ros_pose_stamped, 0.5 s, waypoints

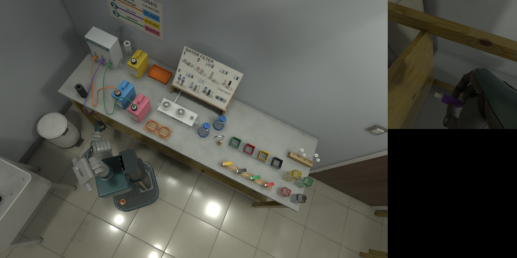R 112 -603 373, -75 -52 -41, 56 -83 3, 1, tips 18 35 105, 18 59 107, 7 43 67, -10 40 60, -21 40 54. Base. Camera -202 278 2400, -21 -28 -94, -94 31 12
pose: {position: {x: 0.1124, y: -0.6033, z: 0.3733}, orientation: {x: 0.804, y: 0.240, z: -0.516, w: 0.170}}
gripper: {position: 0.0008}
thumb: {thumb_x: 0.0180, thumb_y: 0.0353, thumb_z: 0.1053}
index: {index_x: 0.0183, index_y: 0.0591, index_z: 0.1069}
middle: {middle_x: 0.0068, middle_y: 0.0432, middle_z: 0.0672}
ring: {ring_x: -0.0100, ring_y: 0.0397, ring_z: 0.0598}
little: {little_x: -0.0212, little_y: 0.0398, little_z: 0.0540}
base: {forward: 0.0000, left: 0.0000, turn_left: 0.000}

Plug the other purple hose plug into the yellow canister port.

pose: {position: {x: 0.1410, y: -0.5835, z: 0.4472}, orientation: {x: 0.806, y: 0.218, z: -0.525, w: 0.163}}
gripper: {position: 0.0000}
thumb: {thumb_x: 0.0209, thumb_y: 0.0565, thumb_z: 0.0916}
index: {index_x: 0.0232, index_y: 0.0383, index_z: 0.0930}
middle: {middle_x: 0.0068, middle_y: 0.0443, middle_z: 0.0632}
ring: {ring_x: -0.0099, ring_y: 0.0410, ring_z: 0.0571}
little: {little_x: -0.0214, little_y: 0.0408, little_z: 0.0516}
base: {forward: 0.0002, left: -0.0001, turn_left: 0.000}
